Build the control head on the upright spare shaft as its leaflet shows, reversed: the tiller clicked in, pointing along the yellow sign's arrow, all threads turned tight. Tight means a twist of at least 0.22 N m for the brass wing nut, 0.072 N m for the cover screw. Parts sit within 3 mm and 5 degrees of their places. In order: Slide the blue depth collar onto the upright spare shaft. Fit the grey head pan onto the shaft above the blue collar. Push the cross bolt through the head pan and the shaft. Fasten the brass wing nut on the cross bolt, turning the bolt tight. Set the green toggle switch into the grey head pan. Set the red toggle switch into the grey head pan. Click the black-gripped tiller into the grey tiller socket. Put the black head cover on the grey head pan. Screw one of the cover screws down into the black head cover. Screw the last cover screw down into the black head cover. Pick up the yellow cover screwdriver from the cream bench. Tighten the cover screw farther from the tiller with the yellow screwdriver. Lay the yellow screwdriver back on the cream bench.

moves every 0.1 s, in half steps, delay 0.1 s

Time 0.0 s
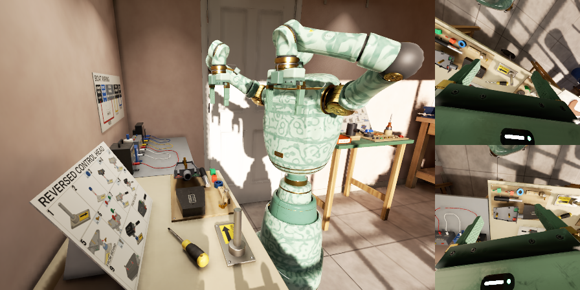C517 R504526495500600500551500414110e501480566 L554524424499600499551500414110e619490397

hold
B501501500
B503503499
R500500500 L500500500 B505506498
R500500498 B508510497
B511513496
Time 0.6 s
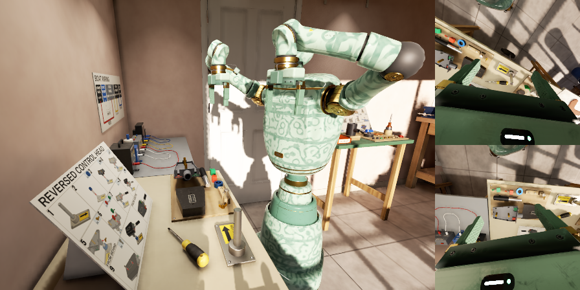C517 R503526493500600500550500414110e501480565 L554524422499600499550500413110e618490395

B514516495
B517518494
B519521493
B520523493
B522525492
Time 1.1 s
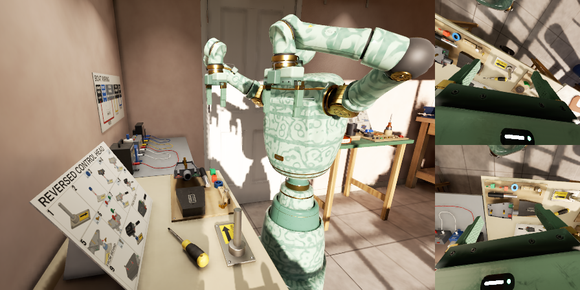C517 R500526483500600500549500413110e499480556 L548524410499600499548500412110e613490383

B524527491
B525529491
B526530491
B527530491
B527530490
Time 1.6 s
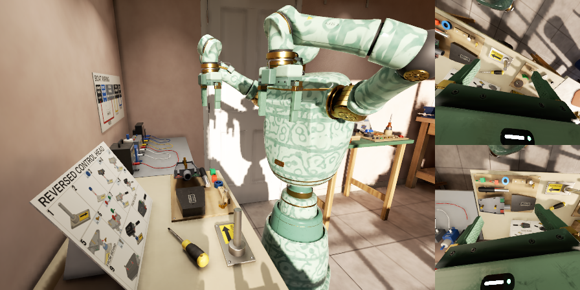C517 R494526467500600500546500411110e496480540 L541525393499600499545500411110e605490364

B527530490
B527530490
B526530491
B525529491
B524527491
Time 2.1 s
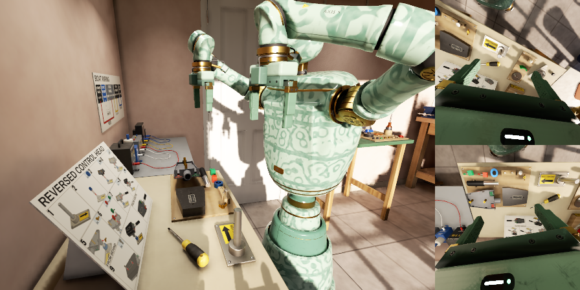C517 R488526450500600500542500409110e492480523 L531525374499600499542500409110e594490343

L502498502 B522525492
B521524493
B519522493
B517519494
B514516495
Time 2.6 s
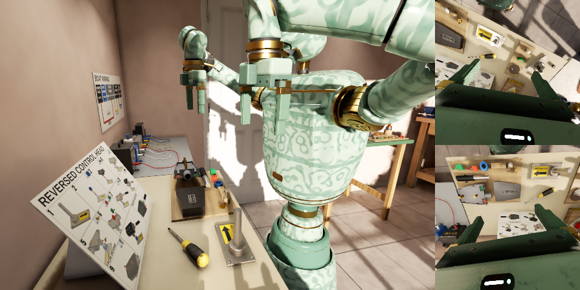C517 R482526436500600500540500408110e489480509 L524525359499600499539500408110e585490326

B512513496
B509510497
B506507498
B503504498
hold
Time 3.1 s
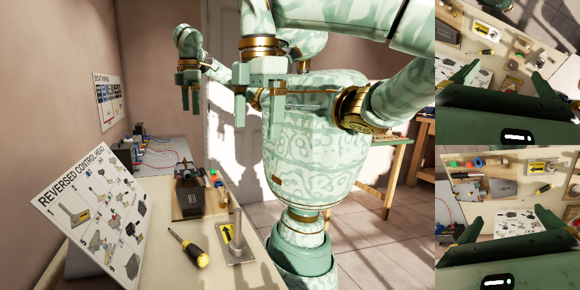C517 R479526431500600500539500408110e487480502 L520525353499600500538500408110e581490318

hold
hold
hold
hold
R502490500e504490500 L502490502e506482504
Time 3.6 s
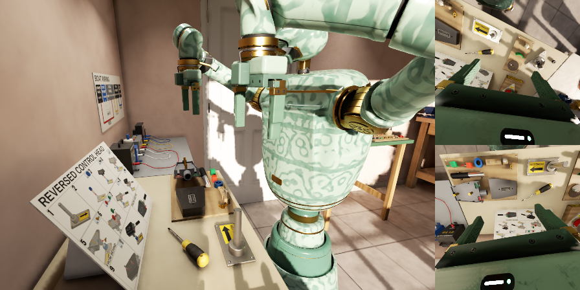C517 R479526431500600500539500408110e487480502 L520524353499600499538500408110e580490318

R504474502e510472501 L504474502e513458509
R504458502e514458501 L504458502e515442513
R504448502e516452499 L504448502500500502500e515436515
R502452500e514454499 L502450500e511442513
R500456500e512454499 L500456498e509446511
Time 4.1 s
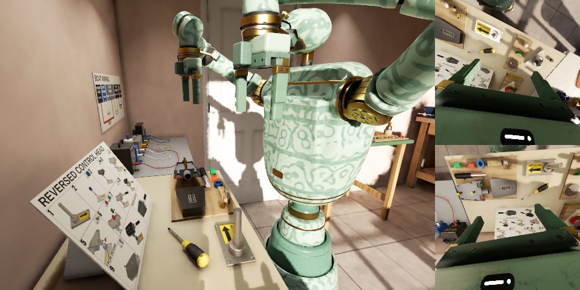C517 R480517431500600500539500408110e489472502 L520515354499600499538500408110e583479320

R500460500e510456499 L500460500e507448510
R500458500e510456499 L500458500e505448510
R500460500e510458499 L500460500e505450510
R500464500e508460498 L500464500e504452508
R498476500e504466500 L498474500e504458504
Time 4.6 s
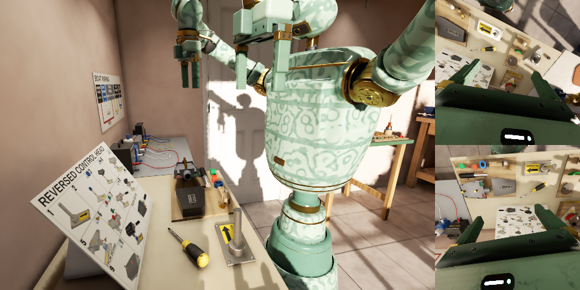C517 R480506431500600500539500408110e493460501 L520504353499600499538500408110e585464323

L498490500e500476504
hold
hold
L500496500500500500500
R502496500
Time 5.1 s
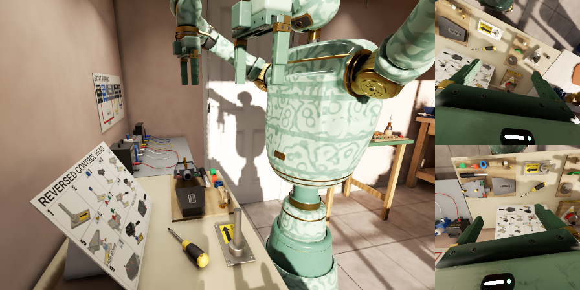C517 R479504431500600500539500408110e493456501 L520502353499600499538500408110e586459324

hold
R502498498
R504500496496502498500
R511504491494506494500e498504504 L502500500
R515504487491508491500e500500504
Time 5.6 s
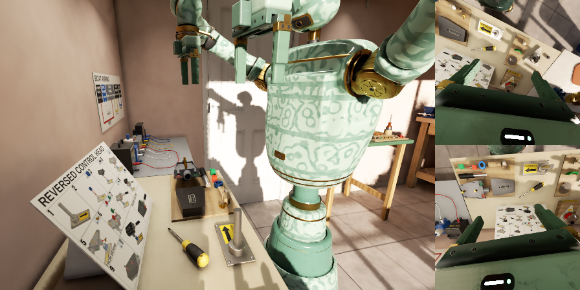C517 R480504430501600498537498407110e493456501 L520502353499600499538500408110e586459324

R519504481489510489500e498504504
R525506478485514483500e496506506
R530506472483518479500e496508508
R534502466479522477500e496508508
R539498460478526471500e493512510
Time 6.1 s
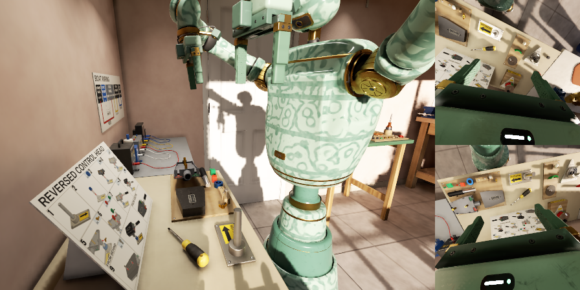C517 R486506424514598485523482404110e492457502 L520502353499600499538500408110e586459324

R543492457476532464500e493512512
R545484451476536458500e493514514
R545476449477542452500e493516514
R541466444477546445500e493516516
R536456442478552437500e493516516
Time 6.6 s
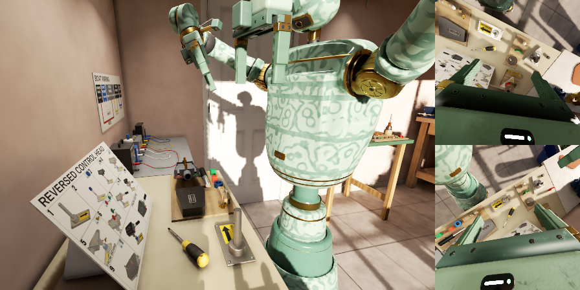C517 R498502411538581456480461410110e490460505 L520502353499600499538500408110e586459324

R526446443480556431500e493518520
R513440445485560421500e491522517
R495432448487564413500e491524519
R477432450492566405500e493522520
R455436457494568397500e493522520
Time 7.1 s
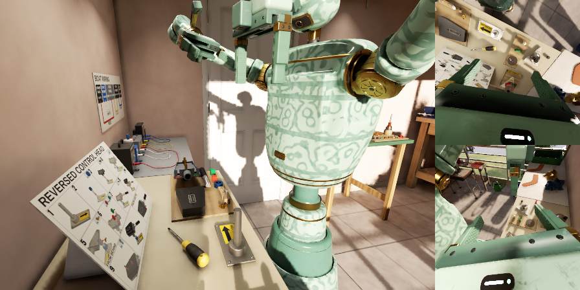C517 R501487395547540422417490445110e489465509 L520502353499600499538500408110e586459324

R434446468497568392500e493524522
R413462479499568384500e495522522
R398486490501568380500e495524520
R390510503503568378500e495526522
R387538517506568376500
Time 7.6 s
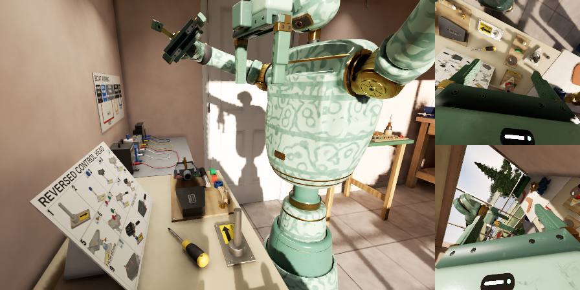C517 R479478389511507401437578499110e487470514 L520502353499600499538500408110e586459324

R390566531508570374500
R403592548510572374500e497524518
R422612561511572378500e499520520
R445628573513572385500e499520518
R473636582517572389500e501516520
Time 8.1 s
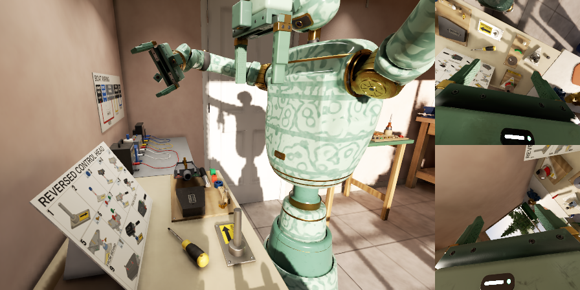C517 R454501401464532412551585511110e486476519 L520502353499600499538500408110e586459324

R498640592520572395500e501518518
R524634598524570403500e501518516
R548624601530568408500e501514514
R566606602533562416500e501512512 Le500498500
R576590603537558426500e503512516
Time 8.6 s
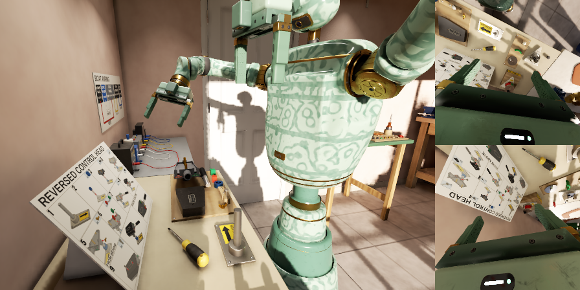C517 R459535426470581449594514468110e486482524 L520502353499600499538500408110e586459324

R584574599538554432500e503514512
R588556594540548438500e499512510
R589540590541540446500e501510510
R583526583541534452500e501510510
R576512575539530460500e502510508
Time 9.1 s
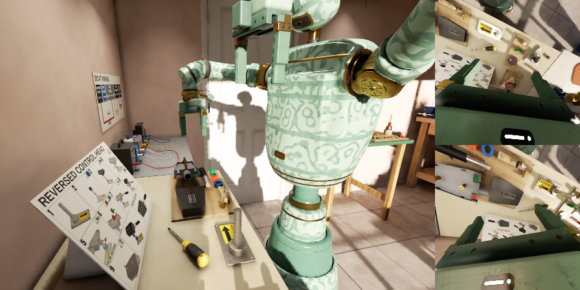C517 R481551452507599488568486428110e487485529 L520502353499600499538500408110e586459324

R570506566536524464500e502508508
R560500560534520470500e502506508
R551494551530516474500e500508502
R543492543525512480500e500510502
R534490536521508483500e502504506
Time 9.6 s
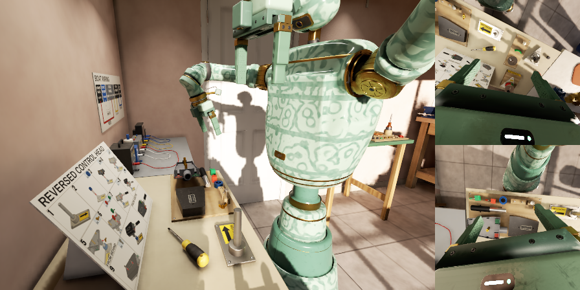C517 R498552468535593512549493413110e488488531 L520502353499600499538500408110e586459324

R526492528517506487500e500502500
R521494519513504491500e500504502
R513496513508502495500
R506496506
hold
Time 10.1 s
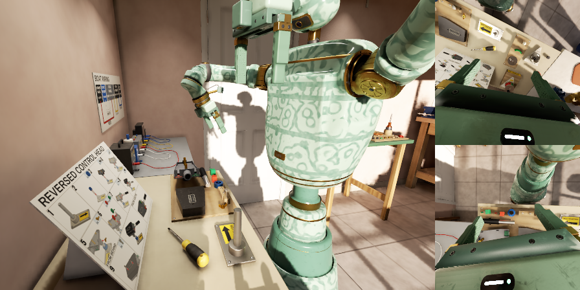C517 R503550473543588522545500411110e488489532 L520502353499600499538500408110e586459324

hold
hold
R500534500 L498520530
R500572502500500500478 L494540562
R500596502 L489556579500502500500
R498604502500500500468 L489562585500504500491
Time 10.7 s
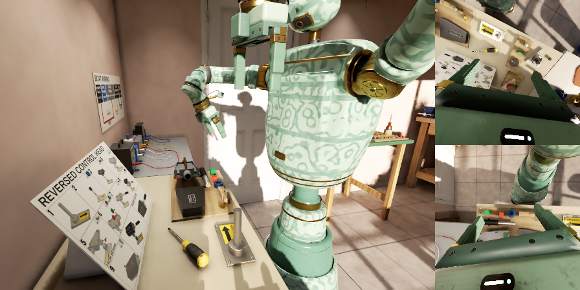C517 R503558474543587522545500411093e487493531 L519506359499600499538500408110e583459325

R500608500 L493568588500506500500
R500608500498500500487 L493570588502508500486
R500606500 L493568588502508500500
R500606500 L490568590502506500486
R500600500 L490570590500508500500
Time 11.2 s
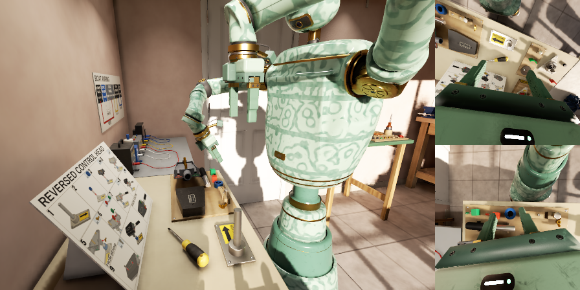C517 R503587474544587522545500411048e487510527 L516524383500600499533499406087e567462331

R500588500 L493570588500508500485
R500566498 L493570586502508502500
R500542498 L491570586502508502486
R500520498500502502500 L491574584502508500500
L491578582500506500490
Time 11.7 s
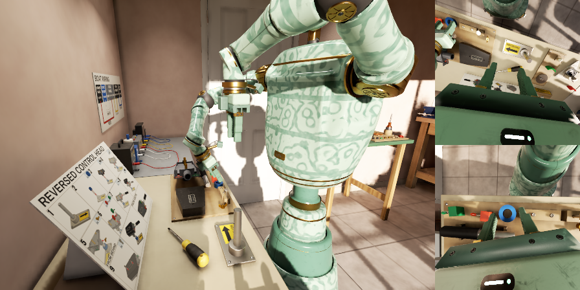C517 R503607474544587522545500411048e489523523 L514544406500600499526499403044e547469345

L491580580500506502500e444558565
L491582576502506502500
L494586570502506502500
L494590566
L492594558
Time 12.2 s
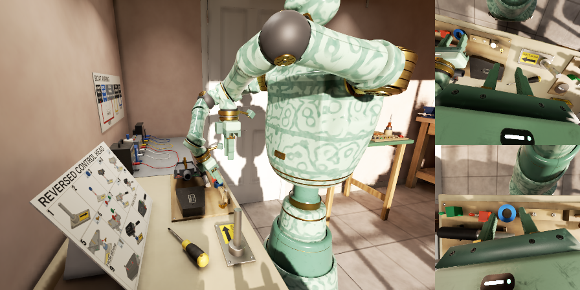C517 R503608474544587522544500410048e489523523 L511566427500600499520499402034e533484363

L493598548
L496598532
L499590520
L500570508
L498546502
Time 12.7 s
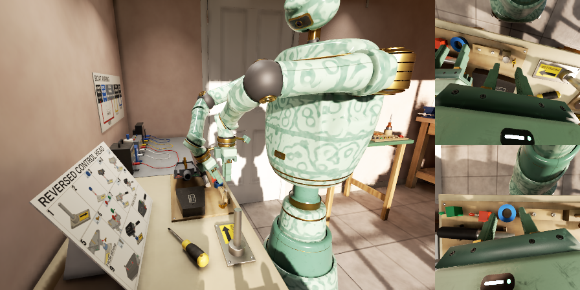C517 R503608474544587522544500410048e489523523 L510591438500600500520500402034e529503377

L498522500
L500506498500500500500
hold
hold
hold
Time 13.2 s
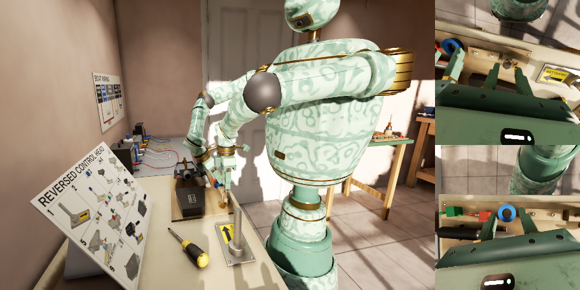C517 R503608474544587522544500410048e489523523 L510597438500600500520500402034e529508378

R504512506500498500500 L502512502
R507524508 L502524502500498500500
R506530506502498502500 L502526500
R502528502 L502520500
R502518500 L502512498
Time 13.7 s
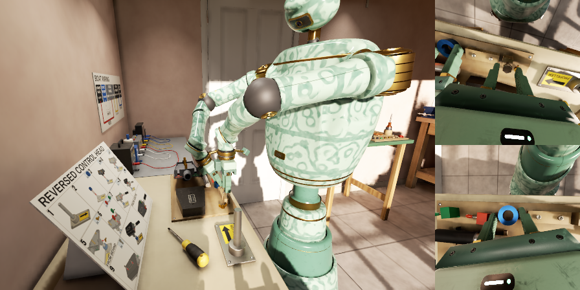C517 R504613475543587523546501411048e490525522 L510602439500600500521500402034e529511379

hold
hold
hold
R500498500500500500460 L500498500500500502466
R500498500500500500460
R500500500500500500490 L500500500500500500500
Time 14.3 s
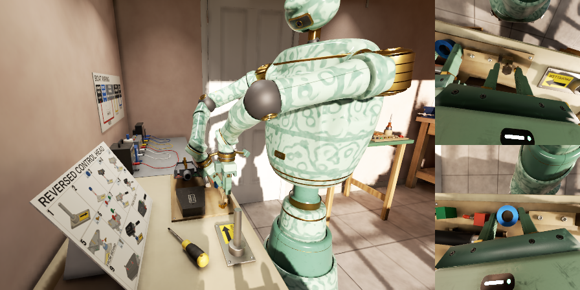C517 R504615475543587523546501411040e490526522 L510603438499600500521500402020e530512379

R500500500500500500490
R500498500500500500490
R500498500500500500490
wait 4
L502500502e505518490
Le515550477
